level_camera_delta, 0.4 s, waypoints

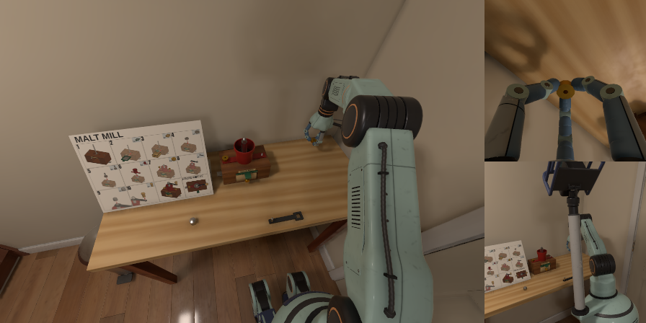R 332 580 605, 0 100 1, -86 0 -50, 19, tips 0 -17 146, 16 9 146, -15 8 146. Base. Camera 1458, 0 77 63, 100 0 0

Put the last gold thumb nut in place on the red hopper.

R415389434499499500485t500512494i485491491m514492492
